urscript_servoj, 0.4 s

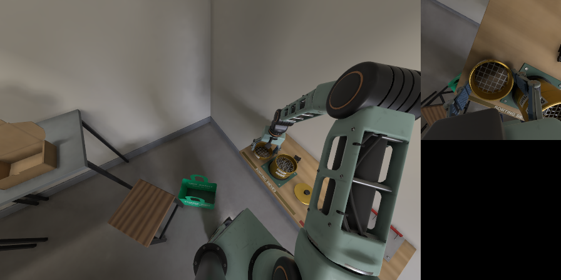R joints -32 52 5 96 -7 32 8, 454 299 849, 0 0 -100, 54 -84 0, 103. Torso joints 440. Base. Camera -35 189 1563, 35 42 -84, 77 -64 0
servoj([-0.5531, 0.9083, 0.0818, 1.6827, -0.1232, 0.5513, 0.1403])
rq_move(64)
set_torso([0.440])
set_base([0.000, 0.000, 0.0000])

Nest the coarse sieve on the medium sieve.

servoj([-0.5509, 0.7696, 0.0851, 1.7116, -0.0972, 0.6582, 0.1698])
rq_move(83)
set_base([0.000, 0.000, -0.0001])
